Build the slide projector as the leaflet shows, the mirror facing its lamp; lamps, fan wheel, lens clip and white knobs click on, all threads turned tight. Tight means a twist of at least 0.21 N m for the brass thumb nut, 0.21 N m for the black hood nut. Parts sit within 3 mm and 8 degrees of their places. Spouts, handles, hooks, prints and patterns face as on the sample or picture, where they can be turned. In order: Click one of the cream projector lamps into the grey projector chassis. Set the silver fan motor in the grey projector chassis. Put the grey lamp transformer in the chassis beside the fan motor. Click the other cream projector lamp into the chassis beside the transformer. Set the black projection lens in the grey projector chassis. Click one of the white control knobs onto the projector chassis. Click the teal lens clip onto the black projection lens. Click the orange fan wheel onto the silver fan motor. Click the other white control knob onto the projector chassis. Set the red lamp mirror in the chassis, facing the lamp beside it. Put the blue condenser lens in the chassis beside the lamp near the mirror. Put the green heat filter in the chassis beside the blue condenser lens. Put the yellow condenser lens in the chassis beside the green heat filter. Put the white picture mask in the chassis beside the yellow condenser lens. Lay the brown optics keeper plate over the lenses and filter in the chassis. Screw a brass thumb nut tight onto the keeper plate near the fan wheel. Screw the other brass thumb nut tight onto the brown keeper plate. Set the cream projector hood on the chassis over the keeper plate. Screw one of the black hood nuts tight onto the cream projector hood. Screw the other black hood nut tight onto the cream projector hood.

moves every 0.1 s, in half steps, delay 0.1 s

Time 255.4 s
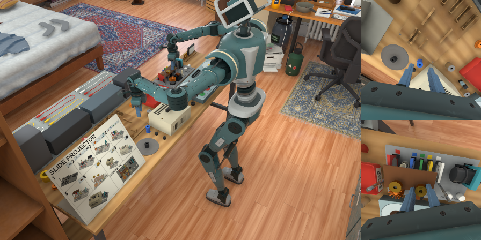C542 R484777698500600498535501594028e555718724 L440763562500600500506500600037e493699510

R500500502500606500500
R500500502500608498500
R500500500500606498500
R500500500500606500500
R502500500500606500500
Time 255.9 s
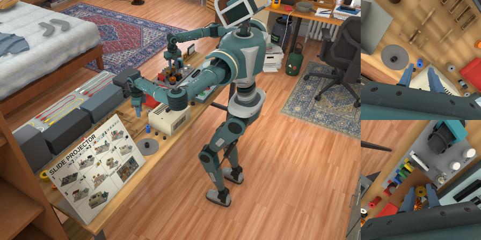C542 R484777698500600499594500533028e555720723 L440763562500600500506500600037e493699510

R502500500500608498500
R500500500500606498500
R500502500500602500500
R500502500500574500500
R500502500498540500508
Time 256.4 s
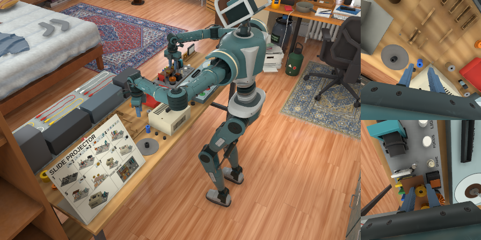C542 R484777698500600499580500440028e556723722 L440763562500600500506500600037e493699510

R500500500498504500500
R500500500500478500500
R500500500500466500500
R500500500500464500500
R500500500500464500500
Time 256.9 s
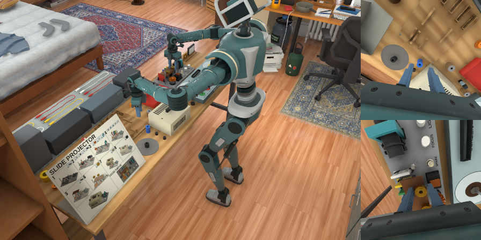C542 R484777698500600499588499452036e556723722 L440763562500600500506500600037e493699510

R500500500500460500500
R500500500500436500500
R500500500500410502500
R500500500500398502500
R500500500501394502500
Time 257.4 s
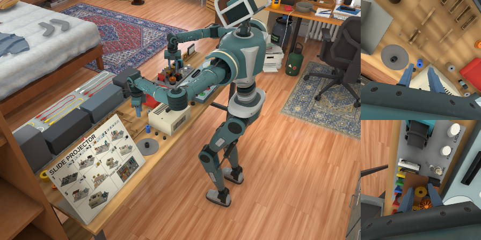C542 R484777698500600498599500516036e555721723 L440763562500600500506500600037e493699510

R500498500501394502500
R500500500500394500500
R500500500500394500500
R500500500500394502500
R500500500500394502500
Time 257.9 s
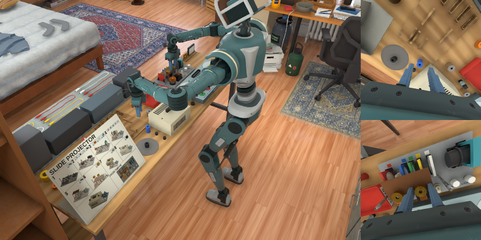C542 R484777698500600498541501591036e555718724 L440763562500600500506500600037e493699510

R500500500500396500500
R500500500500396500500
R498498500500394502500
R500500500500394502500
R500500500500392502500
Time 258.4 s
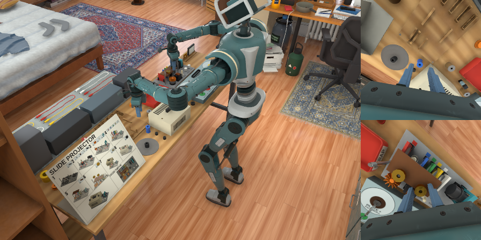C542 R484777698500600498448502586036e555716724 L440763562500600500506500600037e493699510

R500500500500394502500
R500500500501394502500
R500500500502394500500
R500500500500394500500
R500500500500394500500
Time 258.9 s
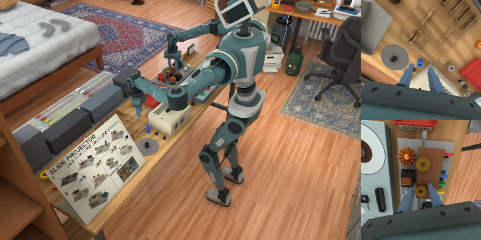C542 R484777698500600499401500515036e554714724 L440763562500600500506500600037e493699510

R500500500500394502500
R500500500500396502500
R500500500500394500500
R500500500502392500500
R500500500500394502500
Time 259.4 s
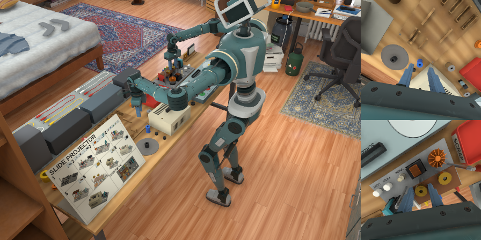C542 R484777698500600499441499420036e554712724 L440763562500600500506500600037e493699510

R500500500500396502500
R500500500500400500490
R500500500500424500500
R500500500500456500500
R500500502502482500500
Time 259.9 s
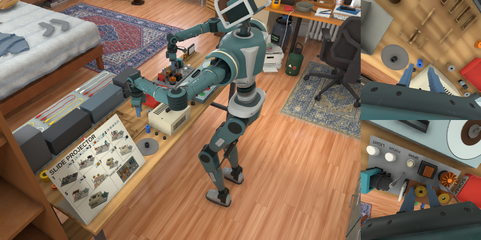C542 R484777698500600498508498400029e554711725 L440763562500600500506500600037e493699510

hold
hold
R500500502500500500500
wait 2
R500500502500544500500
R500500502500588500500
R500500502500606500500
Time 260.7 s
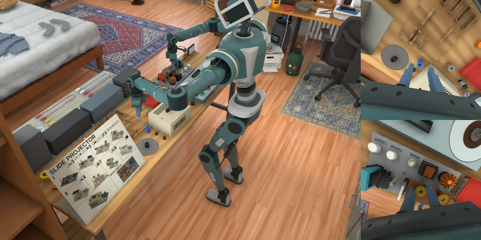C542 R484777698500600499492499400028e554712725 L440763562500600500506500600037e493699510

R500500500500608498500
R500500500500608498500
R500500500500606500500
R500500500500606500500
R500500500498606500500
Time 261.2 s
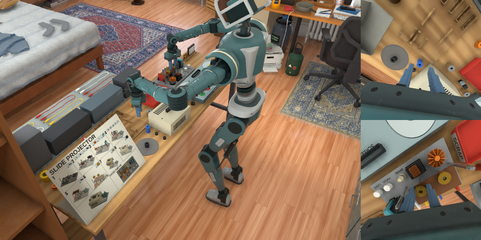C542 R484777698500600499413500451028e554713724 L440763562500600500506500600037e493699510

R500500500498606500500
R500500500500608498500
R500500500500606498500
R500500500500606498500
R500500500500606500500
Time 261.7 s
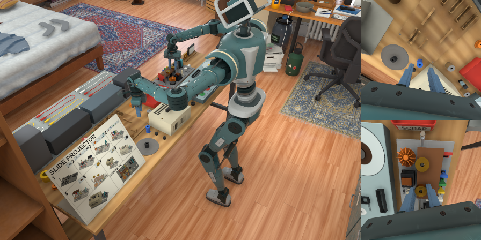C542 R484777698500600499410501544028e554715724 L440763562500600500506500600037e493699510

R500500500500606500500
R500500500498606500500
R500500500499602498500
R500500500500578498500
R500500502500552500500
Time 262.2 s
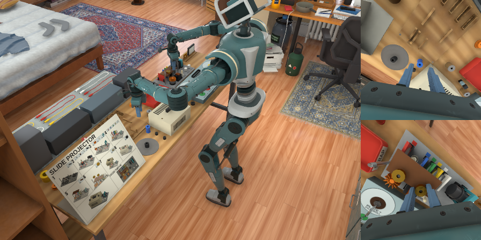C542 R484777698500600498483502598029e555717724 L440763562500600500506500600037e493699510

R500500500500538500500
R500500502500536500500
R500500500500536500500
R500500502500540500500
R500500502500562498500
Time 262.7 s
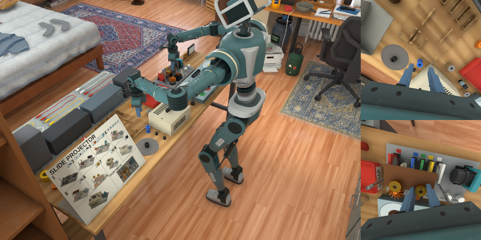C542 R484777698500600499516501599028e555717724 L440763562500600500506500600037e493699510

R500500502500590498500
R500500502500602500500
R500500502500606500500
R500500502500606498500
R500500502500606498500
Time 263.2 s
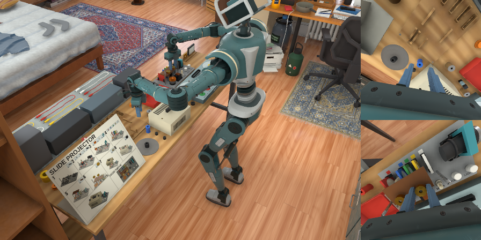C542 R484777698500600499586501551028e555720723 L440763562500600500506500600037e493699510

R500500502500606500500
R502500500500608500500
R502500500500608498500
R502500500500600498500
R500500500500572500500
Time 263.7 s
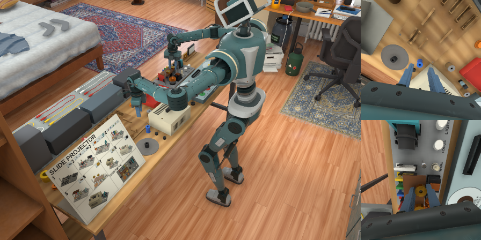C542 R484777698500600499590500457028e556723722 L440763562500600500506500600037e493699510

R500500500500536500507
R500500500500476500500
R500500500500424500500
R500500500500398500500
R500500500500392500500
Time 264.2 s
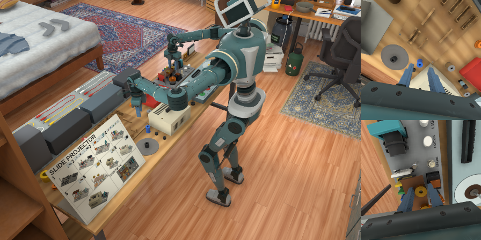C542 R484777698500600499595500467035e555722722 L440763562500600500506500600037e493699510

R500500500500392502500
R500500500500394502500
R500500500500396500500
R500500500500394500500
R500500500500392502500
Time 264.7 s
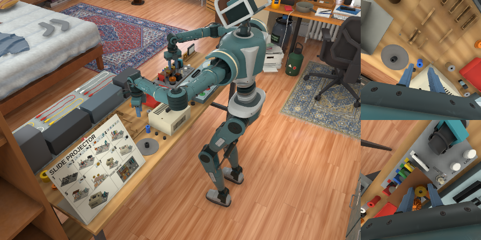C542 R484777698500600499585500552035e555720723 L440763562500600500506500600037e493699510

R500500500500394502500
R500500500500394502500
R500500500500394502500
R500500500502394500500
R500500500502394500500
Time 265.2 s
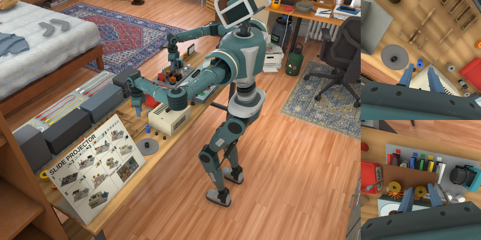C542 R484777698500600498494502600035e555717724 L440763562500600500506500600037e493699510

R500500500500394502500
R500500500498394501500
R500500500500394500500
R500500500502396500500
R500498500500394502500
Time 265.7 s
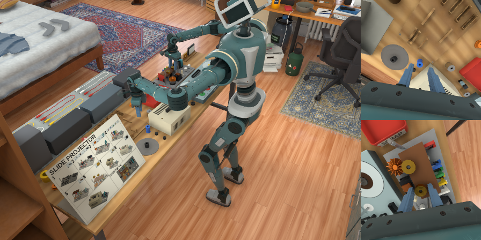C542 R484778698500600499414501551035e554715724 L440763562500600500506500600037e493699510

R500498500500394502500
R500500500500394500500
R500502500500394500500
R500500500500396502500
R500500500500394502500
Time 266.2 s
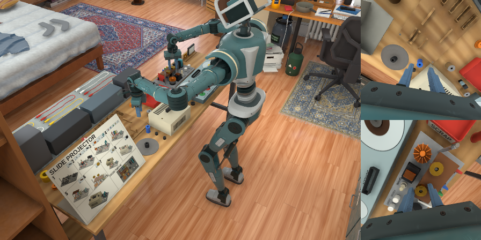C542 R484777698500600498409500457035e554713725 L440763562500600500506500600037e493699510

R500500500502394500500
R500500500502394500500
R500500500500394500500
R500500500500398500490
R500500500500426502500
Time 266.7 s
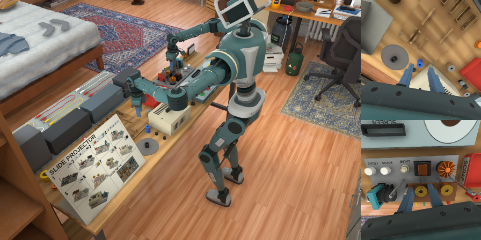C542 R484777698501600499484499401035e554711724 L440763562500600500506500600037e493699510

R500500500500458502500
R500500502500482500500
hold
hold
hold
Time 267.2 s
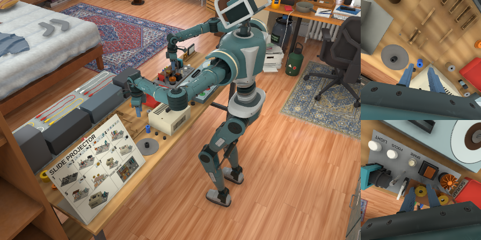C542 R484777698500600499513499401028e554711725 L440763562500600500506500600037e493699510

hold
R500500502500544500500
R500500502500586500500
R500500502500606498500
R500500500500608498500
R500500500500608500500
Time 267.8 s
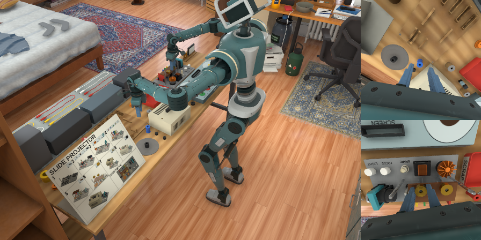C542 R484777698500600499447499415028e554712724 L440763562500600500506500600037e493699510

R500500500500608500500
R500500500500606500500
R500500500499606498500
R500500500499608498500
R500500500500606498500
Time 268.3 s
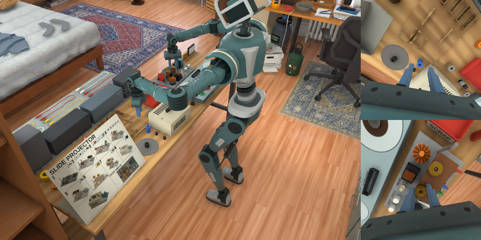C542 R484777698500600498400500497028e554714724 L440763562500600500506500600037e493699510

R500500500500606500500
R500500500500606500500
R500500500500608498500
R500500500500608498500
R500500500500604498500
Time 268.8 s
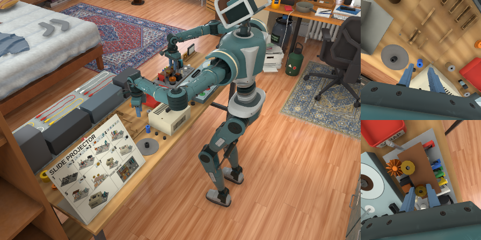C542 R484777698500600499442501582028e555716724 L440763562500600500506500600037e493699510

R500500500498604500500
R500500500498606500500
R500500500500608500500
R500500502500608498500
R500500502499606498500
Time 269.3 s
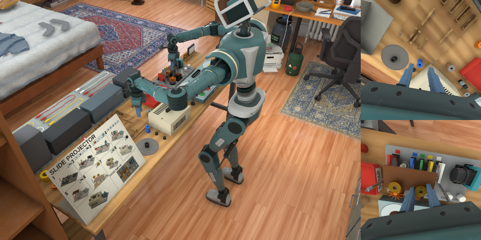C542 R484778698500600499535501594028e555718724 L440763562500600500506500600037e493699510

R500500502500606498500
R500500502500608500500
R500500502500608500500
R500500502500606498500
R500500502500606498500
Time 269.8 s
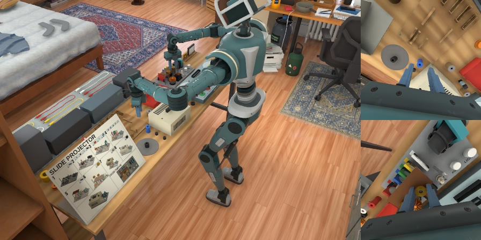C542 R484778698500600498597501524028e555721723 L440763562500600500506500600037e493699510

R500500502500606498500
R501500502500606498500
R501500502500602498500
R502500500500574498500
R502498500500536498510
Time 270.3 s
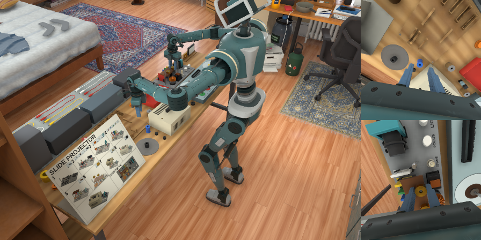C542 R484778698500600499580499440029e556724722 L440763562500600500506500600037e493699510

R500498500500476500507
R498500500500428502500
R500500500500428500500
R500500500500448500500
R500500500500462500500
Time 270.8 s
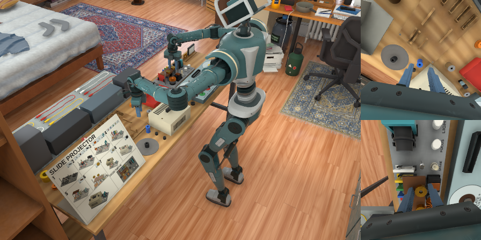C542 R484777698500600499597500477036e555722723 L440763562500600500506500600037e493699510

R500500500500466500500
R500500500500466500500
R500500500500460500500
R500500500500436502500
R500500500500412502500
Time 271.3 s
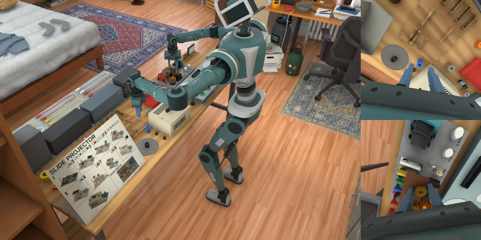C542 R484777698500600499598500517036e555721723 L440763562500600500506500600037e493699510

R500500500500398500500
R500500500500396500500
R500500498500394502500
R500500500500394502500
R500500500500394502500
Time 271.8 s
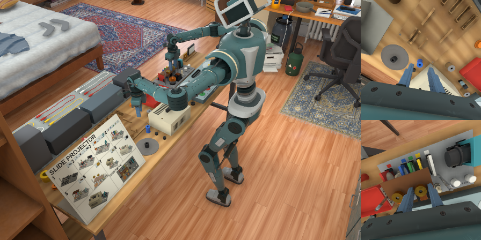C542 R484777698500600498542501591036e555718724 L440763562500600500506500600037e493699510

R500500500500396502500
R500500500501396502500
R500498500502394500500
R500500500500392500500
R500500500500394500500
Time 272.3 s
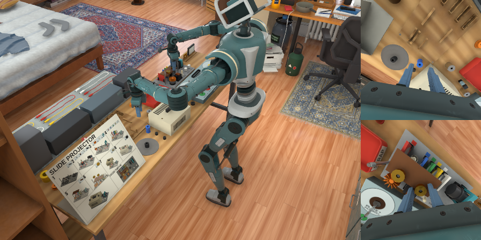C542 R484777698500600499448501586036e555716724 L440763562500600500506500600037e493699510

R500500500500396502500
R500500500500400502490
R500500500500428500500
R500500500500458500500
R500500500500480500500
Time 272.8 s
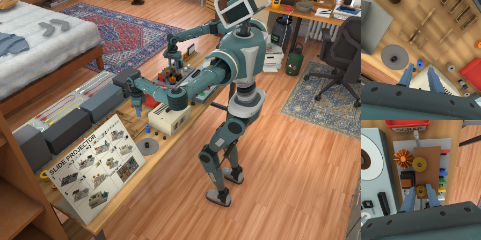C542 R484777698500600499404501529028e554714724 L440763562500600500506500600037e493699510

hold
hold
R500500500500544500500
R500500500500588500500
R500500500500606498500
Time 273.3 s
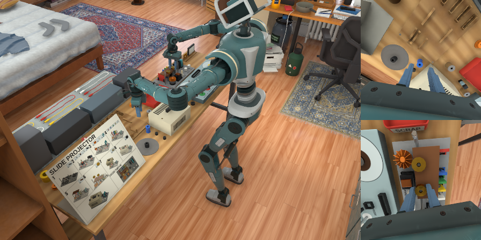C542 R484777698500600499416501555029e555715724 L440763562500600500506500600037e493699510

R500500500500492500500
hold
hold
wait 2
R500500500500500500490
R500500500500500500490
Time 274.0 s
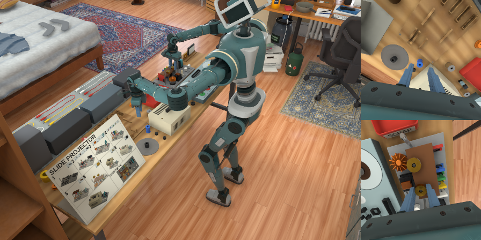C542 R484777698500600499414500552028e555715724 L440763562500600500506500600037e493699510

R500500500500500500490
hold
hold
R500500500500510500500
R500500500500522500500
R500500500500526500500
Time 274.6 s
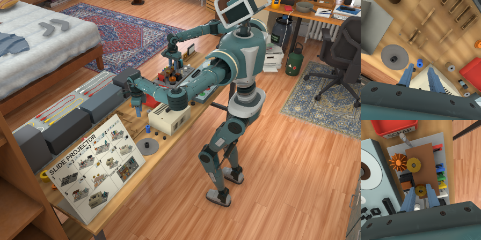C542 R484777698500600499417500555028e555715724 L440763562500600500506500600037e493699510

R500500500500524500500
R500500500500518500500
hold
hold
hold
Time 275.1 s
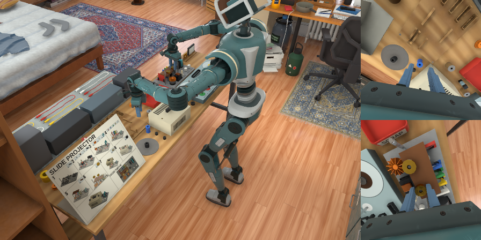C542 R484777698500600499424500566028e555715724 L440763562500600500506500600037e493699510

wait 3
R501500502
hold
hold
R501500502500502500510
hold
R500500500
hold
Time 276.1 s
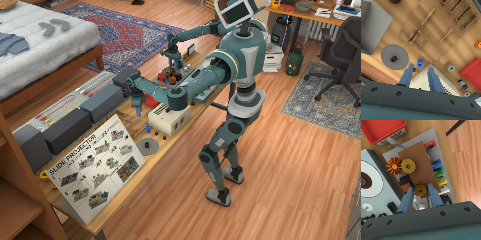C542 R484777698500600499425500566038e555715725 L440763562500600500506500600037e493699510

R500490498 L502500500500496500500
R504464501 L507500504500488500500
R516442512 L513500507500478500500
R541438534 L516500510500468500500
R565448554 L520500511500464500540
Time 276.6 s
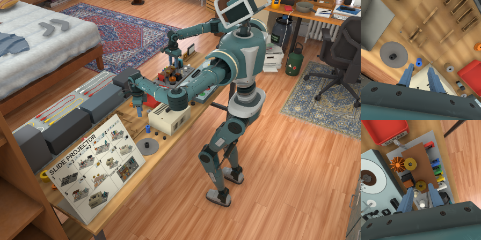C542 R487769700499600499425500566038e559711729 L442763563500600500494500600037e494699510

R583466567 L522498511500462500500
R588482570 L522500511500462500500
R590492570 L520500511500460500500
R589498568 L520500511500462500500
R588502570500500498500 L520500511500462500500
